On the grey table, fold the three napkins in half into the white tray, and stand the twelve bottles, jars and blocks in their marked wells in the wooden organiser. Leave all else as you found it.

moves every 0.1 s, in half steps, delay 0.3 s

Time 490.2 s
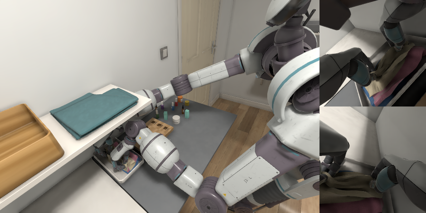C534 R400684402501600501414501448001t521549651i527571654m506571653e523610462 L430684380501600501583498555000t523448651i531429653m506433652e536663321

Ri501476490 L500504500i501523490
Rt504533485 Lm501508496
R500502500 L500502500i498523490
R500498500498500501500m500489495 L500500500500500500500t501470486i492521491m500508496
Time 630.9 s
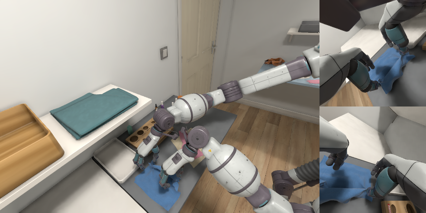C534 R468673372497600498413496450046t521526653i530593655m506592654e592619442 L498673348497600498586504551046t521475653i530409655m506408654e604664293

R498518501502500499500t500503500i500495500m500495500 L498518501t500497500i500504500m500505500
R499518498502500499500t500504500i500496500m500496500 L498518501502500499500t500496500i500503500m500504500
R500518500501500497500t500508498i500495499m500498499 L500518500502500499500t500497499i500503499m500501499
R500518500501500497500t499500500i500499500m500499500 L500518500501500497500t501486497i500510498m500504499
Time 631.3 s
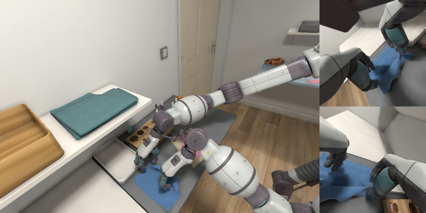C534 R468677373498600499413498451035t522530653i530586655m506586654e591619440 L497677349498600499586502551035t522470653i530416655m506414654e604665294

R500518500502500499500t500501500i500498500m500499500 L500520500501500497500t500499500i501500500m500501500
R500520500502500499500t501512497i500492498m500496499 L500520500t500495499i500503499m500502500e501500494
R498518501502500499500t500499500i500501500m500500501 L500518500502500499500t499506502i500495501m500499501
R497514499501500497500t500496501m500501501 L498514501
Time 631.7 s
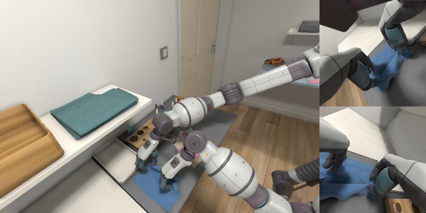C534 R468681373500600500413499451027t521534653i530582654m506583654e591620438 L497680349500600500586500551020t522461652i530423653m506418654e606665294

R499510498t499493502 L500512500502500499500
R500508500 L500508500
L500504500
L500502500
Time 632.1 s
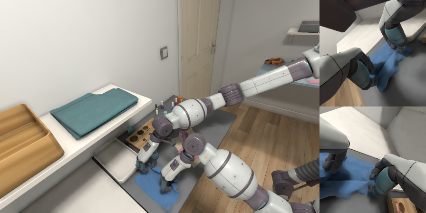C534 R468684373501600500413501451026t522535653i530582654m506582655e591620436 L497684349501600500586499551027t521466653i530419654m506418655e606666294

hold
hold
hold
hold
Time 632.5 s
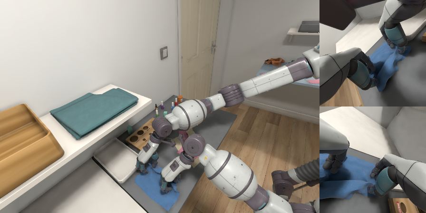C534 R468685373501600500413501451028t521534653i530582654m506582655e591620436 L497685349501600501586499551028t521466654i530418654m506418655e606666294

R500502500 L500502500
L500504500
R500504500 L500504500
L500504500
L500504500
L500504500
R500502500
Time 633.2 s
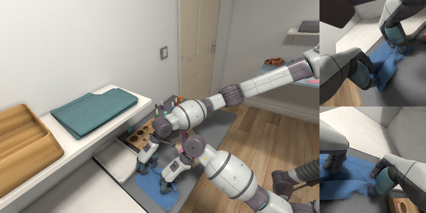C534 R468685373501600500413501451028t521534653i530582654m506582655e591621436 L497686349501600501586499551028t521466654i530418654m506418655e607666293

L500504500
hold
R500502500 L500504500
hold
hold
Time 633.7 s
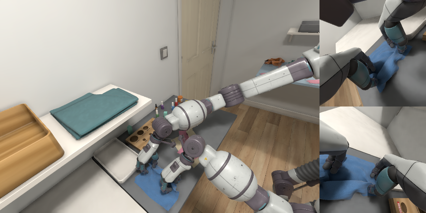C534 R468686373501600500413501451028t521534653i530582654m506582655e591621436 L497686349501600501586499551028t521466653i530418654m506418655e607666293

Rt500499500i500501500m500501499 Lt500501499i500499500m500499500
R501502502t500497500i500502500m500503499 L503504501t500504499i500497500m500497500
R504502502t500498500i500501500m500502500 L507502503t500502500i500499500m500499500
R505502504t500494500i500505500m500504500 L508502502t500505500i500495500m500496500
R505502504t500496500i500503500m500502500 L508504502t500503500m500496500
R503502505t500493500i500506500m500504500 L508504502t500506500i500493500m500494500
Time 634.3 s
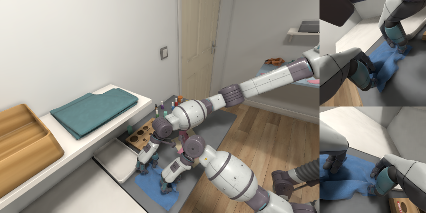C534 R468686373501600500413501451031t521532653i530584654m506584654e591621436 L498686349501600501586499551032t521468653i530416654m506416654e607666293

R503502505t500498500i500504500m500502500 L510502501t500503500i500496500m500497500
R503502505502500499500t500497500i500507500m500505500 L510504501t500505500i499494500m500495500
R503502505t500499500i500504500m500503500 L507504500t500502500
R503502505t500496500i500507500m500506500 L508504502t500505501i499493500m500493500
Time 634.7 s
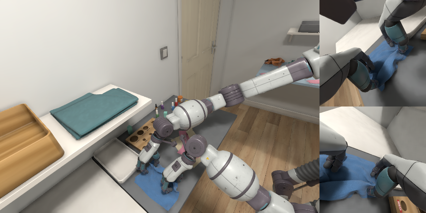C534 R469686374501600500413501451042t521526653i530589654m506588654e592622438 L499686349500600501586499551042t521473653i530410654m506411654e609667293

R503504505t500498500i500504501m500504501 L510504501t500503500i500496500
R503502505t500495500i500506500m500507500 L509504499t500505500i500493500m499492500
R503502505t500498500i499504501m500505501 L509504499i500497500m499495500
R503504505t500495500i499506500m500507500 L507504500t500507500i500495500m499493500
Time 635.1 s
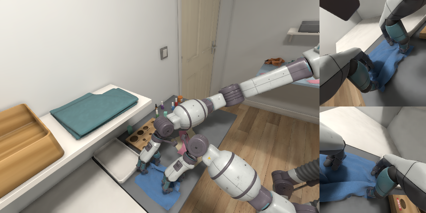C534 R470686375501600501413501451050t521524653i530595654m506593654e592622439 L501686350500600501586499551053t521477653i530403654m506405654e610667293

R503504505t500497500i499503500 L507504500t501506500m500496500
R503502505t500494500i500506500m500508500 L507504500t501509500i499494500m500494500
R502502503t500497500i500503500m500505501 L507504500i499496500
R502502503t500495500i500506499m500507500 L510504501t500509500i499494500m500493500
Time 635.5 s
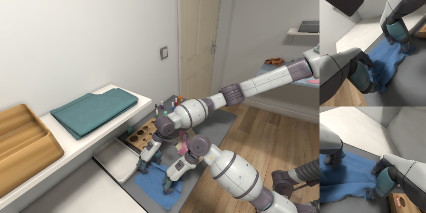C534 R471686376501600501413501451060t521519653i530600655m506599654e593622440 L503686350500600501586499551065t521483653i530398654m506398654e611668293

R503502505 L509504499t499505500i500496500m500495501
R503502505t501494500i500503500m500508500 L509504499501500497500t499507500i500494500m500493501
R503502505t501497500i500498501m500505501 L507504500t499506500i500496500
R502502503t500495500i500501501m499507501 L508504502t500508500m499492500
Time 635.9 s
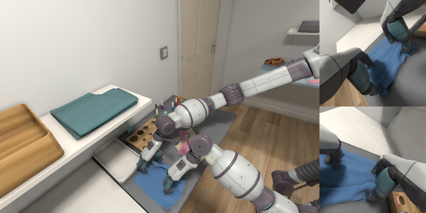C534 R472686377501600501413501451071t521514653i530606654m506605654e594623442 L505686351500600501586500551080t522492653i529391654m506392654e612668293

R502502503t500498500i501500500m499504501 L510506501t500506500i500501500
R502504503t500495500i500504500m499507500 L509504499t500508499i500497500m498492500
R503504505t500493500i500506500m499510500 L507504500t500509499i500495500m498491500
Lt500504500
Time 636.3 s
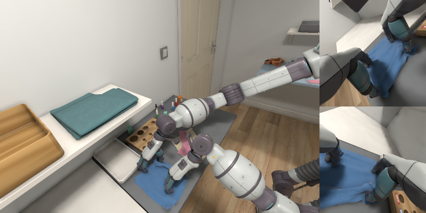C534 R473686378501600501413501451079t521509653i530607655m506610654e595623443 L506686351501600501586499551092t522499653i530388654m506385654e613669293

Rm499507500 Lt500498500
L499504498t500495501
Rm499503500 Li500502501m500498501
Rm499502500 Lt500493501i500506501m500503501
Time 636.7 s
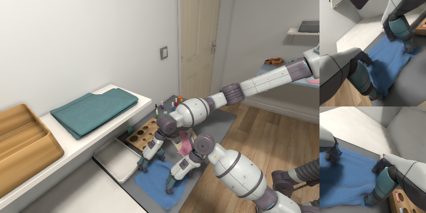C534 R473686378501600501413501451091t521503653i530613655m506617654e595624444 L508686351501600501586499551103t521505653i530383654m505379654e614669293

Rm500501500 Lt500490501i500508501m500505501
R497498499 L499500498t500490501i500507500m500505500
R497488499500498500500m500500501 L500488500502498499500t500495500i500503500
R499478498498496501500 L500476500500496500500t500499500
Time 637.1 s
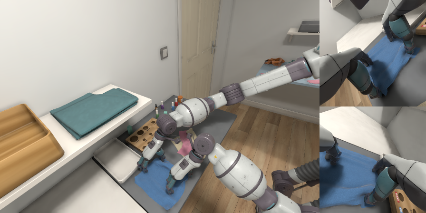C534 R473686378501600501413501451092t521503653i530613655m505617654e595624444 L508686351501600501586499551095t522499654i530387655m506380654e614669293

R498474497498496501500t500504500i500499500m500499500 L497470499500494500500t500504500i500496500
R498478497498492501500t501513501i500493501m500495500 L496476498500494500500t500506499i500495499m500501500
R496484493500486500500t500501500i500500499m501500500 L494484494499494498500t500506499i500495499
R493490493500484500500t500499500i500499500m500497500 L492488491499492498500t500501499i500499499m500503500
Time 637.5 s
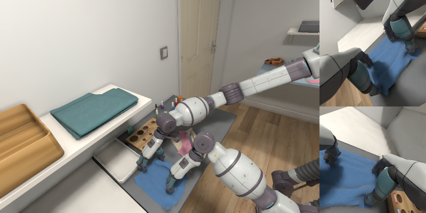C534 R473682378500600500414500449091t521503653i530613655m505617655e595623445 L507682351500600501585499553085t522493654i530391655m506384654e612669294

R491490489500484500500t500499500i500502500m500499500 L488490488500492500500t500496500i500503500
R491494489500484500500t500512500i500494501m500495500 L488492488498492501500t500499500i500501500m500501500
R490492487500482500500t500499500i500500499m500499500 L489494490498492501500t500498500i500502500m500503500
R492496491499482498500t500498500i500498500m500497500 L491496489500492500500t500490500i500507500m500504500
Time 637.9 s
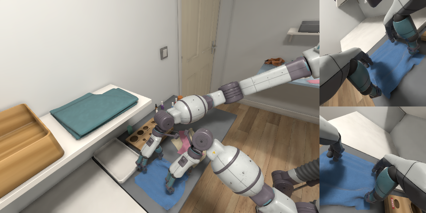C534 R472679377500600500420500440085t522507654i530611655m506613655e593620443 L506679349501600501582499557088t522496653i530388654m506387654e610668296

R492498491499484498500t500497500i500502500m500499500 L491498489500492500500t500499500i500501500m500501500
R494502490500484500500t500511499i500496500m500497499 L490500492500492500500t500498500i500503500m500503500
R492502491500482500500t500500499i500498500m500498500 L491502494500492500500t499500500m500501500
R493504493500482500500t500501500i500497500m500495500 L493504493500492500500t500489500i500508500m500504500
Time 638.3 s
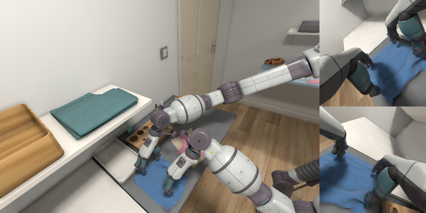C534 R470678374501600500428500430080t521509654i530609655m506610655e590618439 L504678347501600500579499562078t522490653i529393654m506390654e609667297

R493506493500484500500i500497500m500495500 L493506493500494500500t500499500i500502500m500502500
R494508494500484500500t500502500i500496500m500495500 L491510494500494500500t500498500i500503500m500505500
R493508493500486500500t500505500i500498500m500499500 L492510495500494500500m500501500
R494510494500488500500t501514499i500493500m500496500 L495510496500494500500t501489499i500508500m500503500
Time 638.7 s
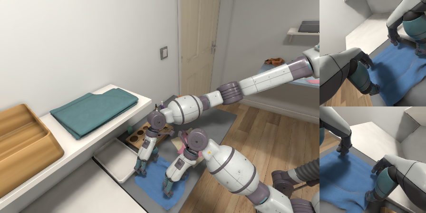C534 R468679373500600500438500422072t521513653i530605655m506606654e587615433 L502679345501600501575499566070t521485653i529397654m506393654e608667298

R497510495500490500500t500501500i500498500m500498500 L495508496t500501500i500501500m500501500
R499506498500494500500t500496500m500498500 L498506497498498501500t500501500i501500500
L499502498i500497500m500503500
Li500499500
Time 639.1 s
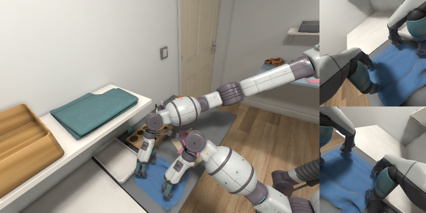C534 R467681371500600500446500416058t522522653i530599655m506602654e585613428 L501681344501600501572499569062t522481653i529401655m506396654e608667299

hold
hold
R502500503 L503502505
R505502509 L505502509e499500498
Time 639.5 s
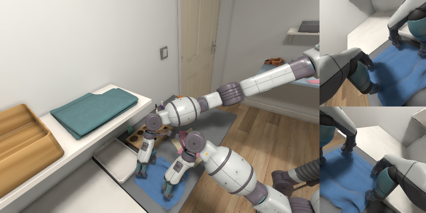C534 R467681371500600500446500416066t522515653i530601655m506601654e585613427 L501681344500600500572500569066t521485653i530399654m506399654e608667299

R510506513 L507506512
R511510514 L507508512
R508512509 L506514510
R502514503 L503516505
R500514500 L501516502
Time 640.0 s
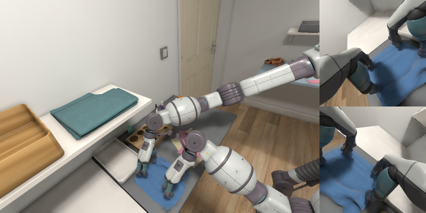C534 R469682373500600500446500416066t522515653i530601655m506601654e586615430 L502682346500600500572500569066t521485653i530399654m506399654e608667300

R500510500 L500512500
hold
R500500500 L500502500
hold
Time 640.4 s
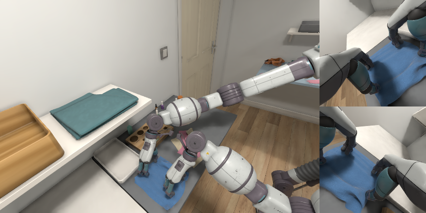C534 R469685374500600500446500416066t522515653i530601655m506601654e586616430 L502685347500600500572500569066t521485653i530399654m506399654e609668300

hold
R500502500501500502500
L500502500
L500504500
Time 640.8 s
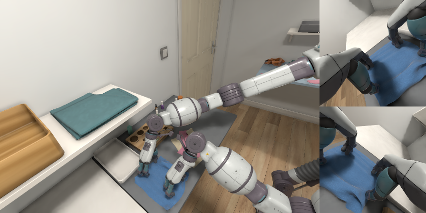C534 R469685374500600500446500416066t522515653i530601655m506601654e586616430 L502686347500600500572500569066t521485653i530399654m506399654e609668300

hold
L500504500
R500502500
L500504500
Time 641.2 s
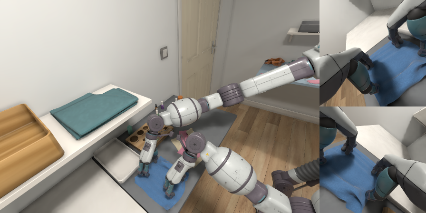C534 R469685374500600500446500416066t522515653i530601655m506601654e587616430 L502686347500600500572500569066t521485653i530399654m506399654e610668300

L500504500
R499502498
hold
L500504500
Lt500501500
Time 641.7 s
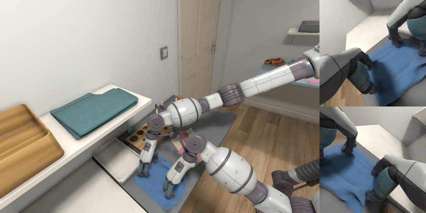C534 R469685374500600500446500416066t522515653i530601655m506601654e587616430 L502686347500600500572500569066t521485653i530399654m506399654e610668300

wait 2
Rt500501500i500499500m500499500 Lt500499500i500501500m500501500
Rt500502500 Lt500497500i500502500
R500502500t500512499i500493499m500496499 Lt501482498i500511499m500506499
R500504500t500502500i500498500m500498500 Lt502468494i500520497m500510498
Rt500507500i500495500m500497500 Lt503463491i500525495m500514497
R498502501t501516497i500488498m500493499 Lt502476493i500519496m500513498
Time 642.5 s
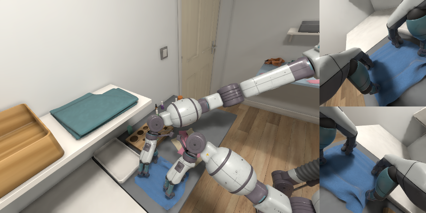C534 R469686374500600500446500416063t522516653i530600655m506601654e587616430 L502686347500600500572500569064t521484653i530400654m506399654e610668300

Rt502528494i500481496m500489498 L500502500t500493499i500508499m500509500
Rt501521495i500485497m500490498 L500502500t499506504i500500502
Rt500506500i500495500m500494500 L500504500t498511505i500496503m500502502
R500502500t498479505i500513503m500504502 Lt499510504
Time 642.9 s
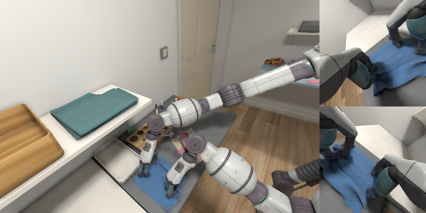C534 R469686374500600500446500416039t522532652i530589653m506594653e587616429 L502687347500600500572500569006t524447645i530426650m506415651e610668300

Rt498475505i500517503m500509502 Lt499507503i500497502
R500500500 L500502500m500502501
Rt500489501i500509501 Lt500501501i500499501
Rt500496500 Li500501500m500503500
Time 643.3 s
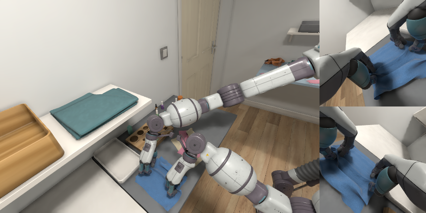C534 R469686374499600500446500416033t522534652i530585653m506589654e587616429 L502687347500600500572500569017t522458651i530423653m506417653e610668300

Ri500505500 Lt500499500m500503500
Lm500503500
Lt499500500
Lt500501501i500499501
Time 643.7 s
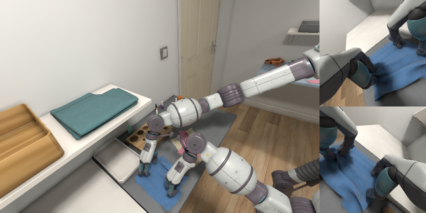C534 R469686374499600500446500416054t521521653i530595655m506595654e587616430 L502687347500600500572500569018t522459652i530423654m506418654e610668300

Rt501497500i500503501m500502501 Lt500503501i500498501
R501502502t501496500m500503501
R502502503497500499500i500504500m500504500 Li500499500
R502502503t500499500
Rt500501500i500501500
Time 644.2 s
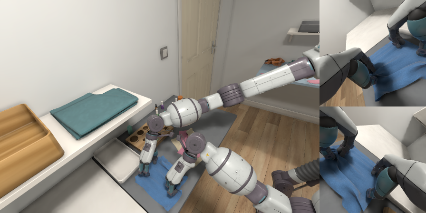C534 R469686374499600500446500416056t521520653i530597655m506595655e587617430 L502687347500600500572500569017t522459652i530423654m506421654e610668300

Ri500498500m499500500
Rt500504500m500499500 L500504500
Rt500511499i500494499m500497499
Rt501517498i500491499m500494499
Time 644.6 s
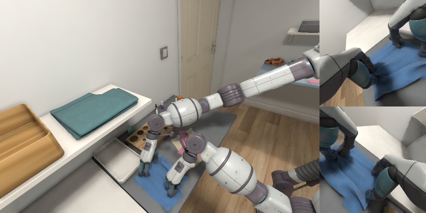C534 R470686375500600499446499416061t522518653i530600655m506599654e587617430 L502687347500600500572500569017t522459652i530423654m506421654e610668300

Rt501512498
Rt500504500m500496500
Rt499490502i500503501m500500501
Rt499486502i500507501m500505501
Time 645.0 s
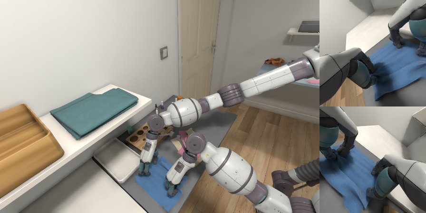C534 R470686375500600499446499416042t522531652i530592654m506594654e587617430 L502687347500600500572500569017t522459652i530423654m506421654e610668300

R498502501t499488501
Rt500491500
Rt500493500
R500504500
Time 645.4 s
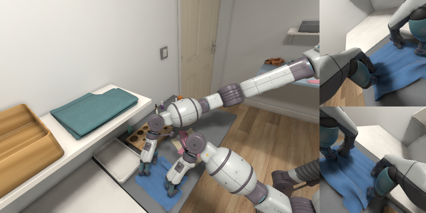C534 R470686374500600499446499416052t522523653i530595655m506595654e587617430 L502687347500600500572500569017t522460652i530423654m506421654e610668300

Rt500495500
Rt500495500
hold
Rt500496500i500499500
Rt500499500
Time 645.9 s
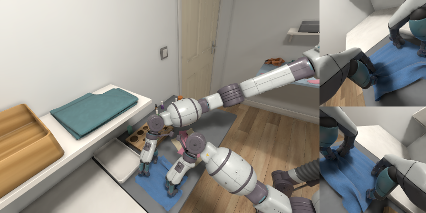C534 R470686374500600499446499416058t521519653i530596655m506597654e587617430 L502687347500600500572500569017t522460652i530423654m506421654e610668300

Rt501514499i500491499m500496500
Rt502527495i500483497m500491498
Rt503535492i500478495m501487497
Rt502528492i500481495m501487497
Rt500511497i500491498m500491499
R500500500t499497503i500499502m500495501
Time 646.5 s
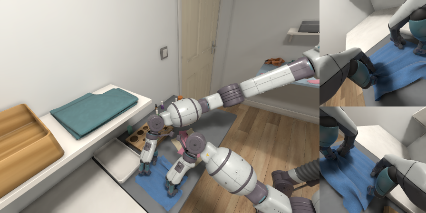C534 R470686375500600499446499416020t523543649i530579652m506588653e587617430 L502687347500600500572500569017t522459652i530423654m506421654e610668300

R500502500t499490505i500503503m500499502
Rt499490504m500499501
R500504500t499493503m500498501
Rt499495502i500502501
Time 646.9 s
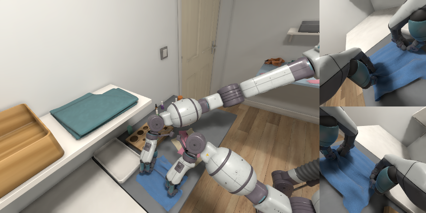C534 R470686375500600499446499416004t523552648i530572651m506580652e587617430 L502687347500600500572500569017t522460652i530423654m506421654e610668300

Rt499496502m500499501
Rt499495501i500503501m500501500
Rt499490501i500508501m500505500
Rt499485502i500511501m500509501
R499504503t499486502i500511501m500508501
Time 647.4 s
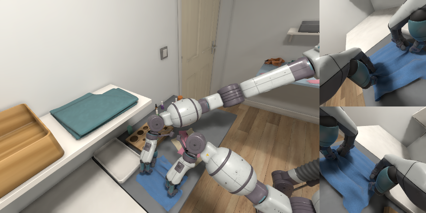C534 R470686374500600499446499416013t522544652i530576653m506578654e587617430 L502687347500600500572500569017t522460652i530423654m506421654e610668300

Rt500487502i500509501
Rt500488501i500507501
R501504502t500489501
Rt499494501i500503500m500499500
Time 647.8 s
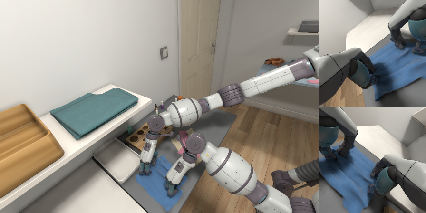C534 R470686374500600499446499416034t522533653i530587654m506587655e587617430 L502687347500600500572500569017t522460652i530423654m506421654e610668300

Rt499500500i500501500
Rt501513498i500491499m500496499
R498504501t502527493i500482496m500492497
Rt504539488i500476493m500489496
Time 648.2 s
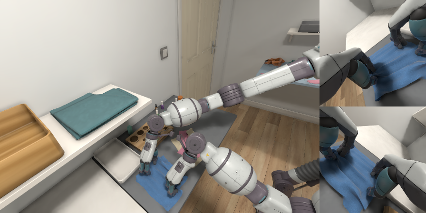C534 R470686375500600499446499416042t521526653i530590655m506587655e587617430 L502687347500600500572500569017t522459652i530423654m506421654e610668300

Rt503530489i500481494m500489497
Rt501515495m500492499
Rt500507498i499492498m500496500
R500502500t500502500i499494499m500499501
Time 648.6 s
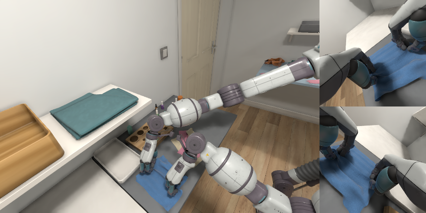C534 R470686375500600499446499416000t524555647i530572651m506576651e587617430 L502687347500600500572500569017t522460652i530423654m506421654e610668300

Rt499497502i500496500m500501502
R500504500t499494503i500498501
Rt499493504i500500501
Rt499494503m500501501
Rt500495502i500502501
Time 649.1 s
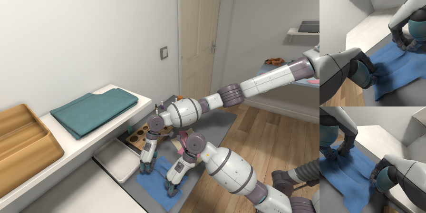C534 R470686375500600499446499416000t523554648i530572652m506573652e587617430 L502687347500600500572500569017t522460652i530423654m506421654e610668300

Rm500500501
Rt500495501i500502501
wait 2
Ri500502501m500501501 Lt500499500i500502500m500501500
Rt500497502 Lt501487497i500509498m500505499
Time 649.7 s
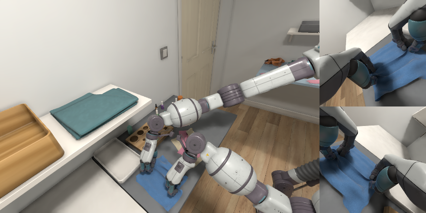C534 R470686374500600499446499416006t522547652i530572654m506573654e587617430 L502687347500600500572500569017t522460652i530423654m506421654e610668300

Lt502475491i500517494m500509497
Lt503468486i500522491m500512495
Rt499498500m500499500 Lt503475489m500510496
Ri500499500 L498502501t502478490i499516494m501508497
